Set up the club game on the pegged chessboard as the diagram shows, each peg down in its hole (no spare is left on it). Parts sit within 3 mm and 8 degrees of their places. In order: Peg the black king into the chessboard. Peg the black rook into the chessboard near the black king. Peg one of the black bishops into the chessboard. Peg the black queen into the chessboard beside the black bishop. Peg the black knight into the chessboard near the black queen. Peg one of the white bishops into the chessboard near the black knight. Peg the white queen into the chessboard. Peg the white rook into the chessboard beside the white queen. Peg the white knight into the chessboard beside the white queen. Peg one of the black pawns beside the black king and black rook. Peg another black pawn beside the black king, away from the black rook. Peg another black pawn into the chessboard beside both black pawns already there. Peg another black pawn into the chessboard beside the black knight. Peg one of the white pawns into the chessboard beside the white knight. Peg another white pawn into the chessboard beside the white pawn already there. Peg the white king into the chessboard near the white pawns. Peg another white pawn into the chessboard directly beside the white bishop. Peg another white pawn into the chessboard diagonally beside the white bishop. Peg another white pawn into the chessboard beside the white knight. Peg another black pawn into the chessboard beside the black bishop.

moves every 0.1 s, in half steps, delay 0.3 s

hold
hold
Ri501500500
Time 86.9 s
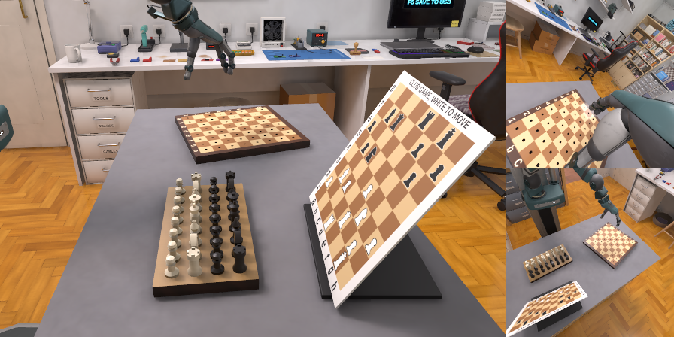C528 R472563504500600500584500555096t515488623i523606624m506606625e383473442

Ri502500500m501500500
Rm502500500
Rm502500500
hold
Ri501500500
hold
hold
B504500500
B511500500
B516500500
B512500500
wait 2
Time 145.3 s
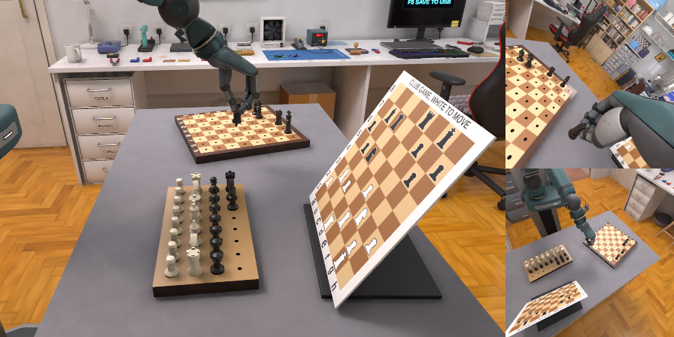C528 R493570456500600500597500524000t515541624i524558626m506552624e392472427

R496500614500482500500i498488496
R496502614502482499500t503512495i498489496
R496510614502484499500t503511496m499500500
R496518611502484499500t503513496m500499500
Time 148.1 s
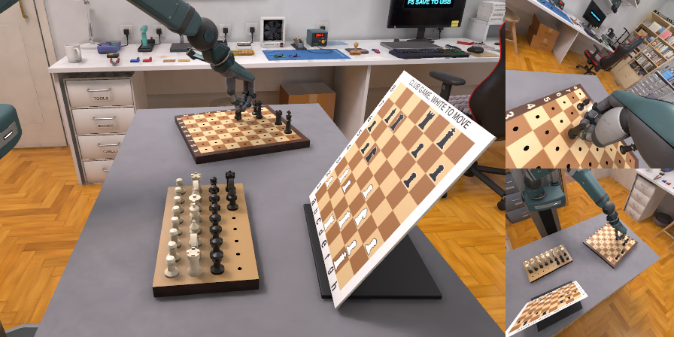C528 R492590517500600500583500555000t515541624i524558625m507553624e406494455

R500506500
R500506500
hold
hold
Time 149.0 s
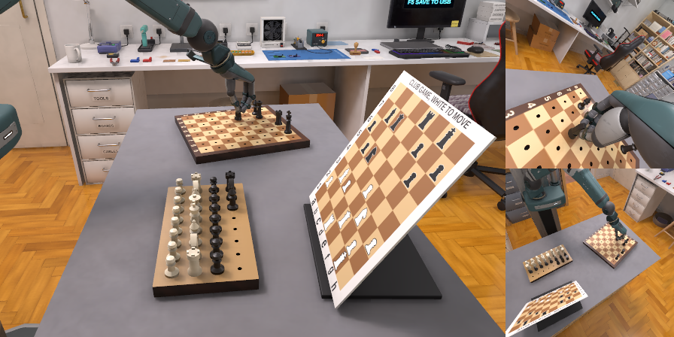C528 R492591517500600500583500555000t515541624i524558625m507552625e406494455

R496506501
R497508500
R497508500
hold
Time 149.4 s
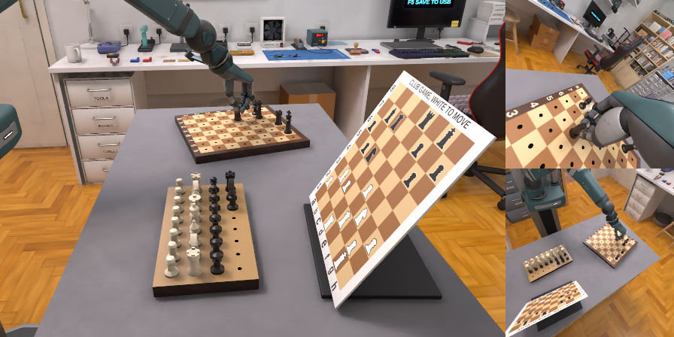C528 R491591517500600500583500556000t515541624i524558625m506552624e406494455

R498508501
hold
hold
R498506501
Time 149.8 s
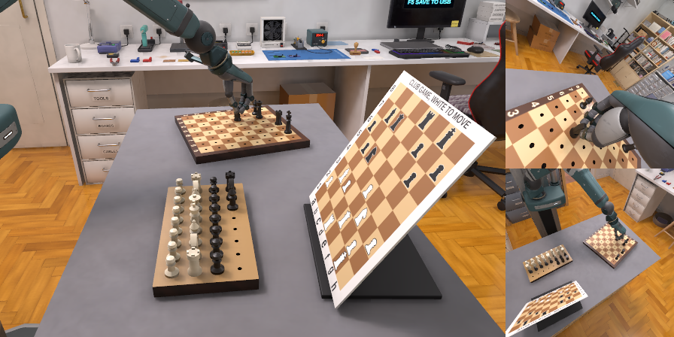C528 R491591517500600500583499556000t515541624i524558625m506552624e406494455

R498502501t504513495i497488496m500499500
Rt501504499i499496499
Rt500499500i500501500m500501500
Rt500497500i500503500m500503500
Rt500496500i500505500m500506500
Rt501488500i500510500m500514501
Ri500507500m501515501
Rt501493500i500502500m501508501
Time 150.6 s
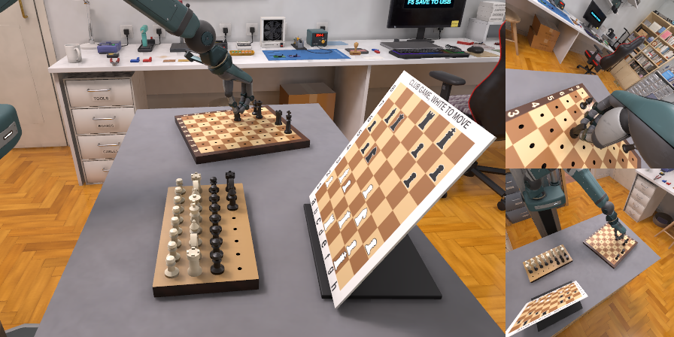C528 R491591517500600500583500556002t514539624i524560626m506553624e406494455

Ri500498500m501501500
hold
Rm500499500
R497496502
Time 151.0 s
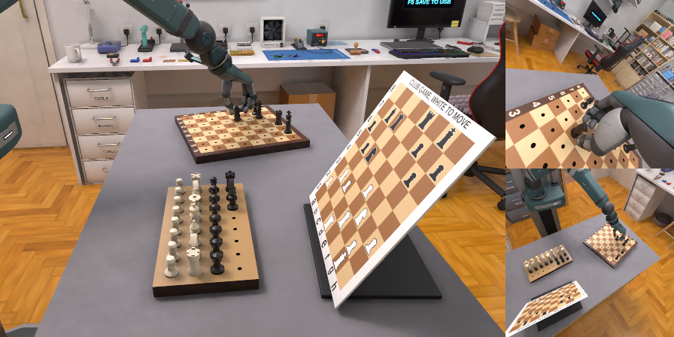C528 R490592517500600500583500556024t515528624i524568626m506567625e406494455

R496488505500498500500
R496474505
R498460501
R498444484500502500500
R497436462500504500500t500504500i500496500m500496500
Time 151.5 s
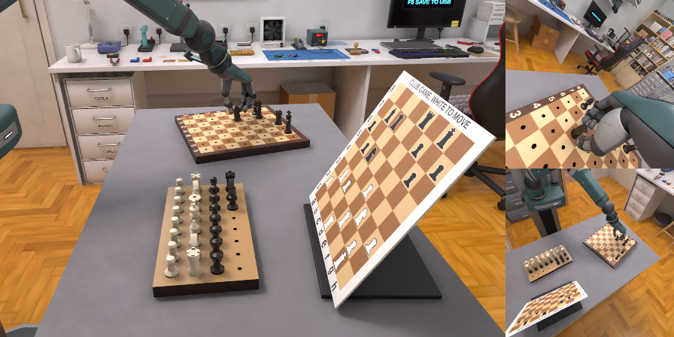C528 R490591517500600500583500556023t515528624i524566626m507566625e405493455

R494448430500510500500t500505499i499497499m500497499
R493468404500514500500t500503500i500497500m500497500
R490486391500516500500t500505499i499496499m500497499
R491492388498516501500t500500501i500499500m500499500
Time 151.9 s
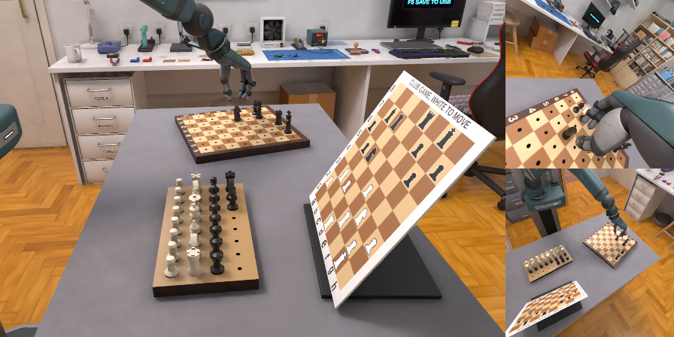C528 R490582515500600500583500556023t515528624i524566626m507566625e402487452

R490496387498516501500t500505499i500497499m500497499
R491500385498518501500t500498501i500501501m500500501
R491500385500518500500
R491500385500520500500
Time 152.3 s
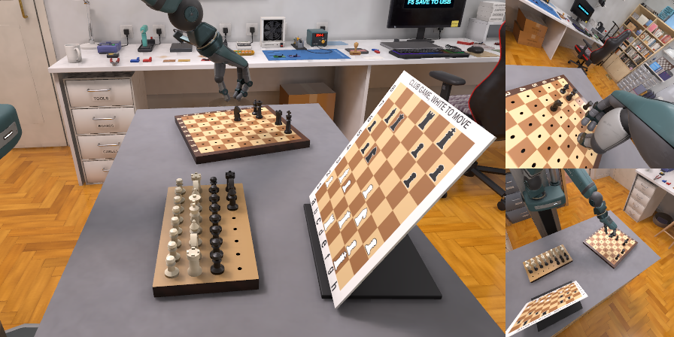C528 R487575493500600501589500546012t515533624i523561625m507561625e396478441

R491500385498520501500t500499500
R493500384498520501500
R493500384498520501500
R491500385498522501500
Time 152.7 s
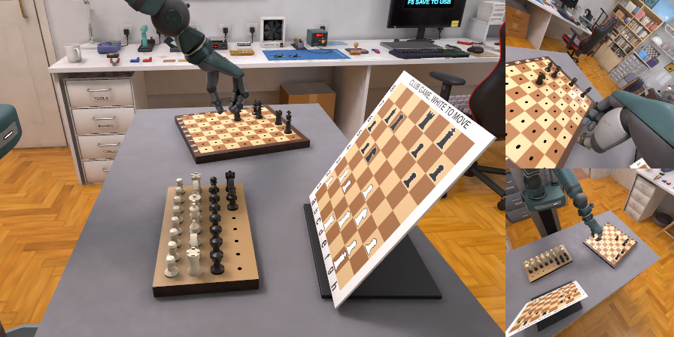C528 R485575472500600501594499535014t515532625i524562626m507561626e391472432

R490500384500522500500
R492500383500522500500
R492500383498524501500
R490500384498524501500
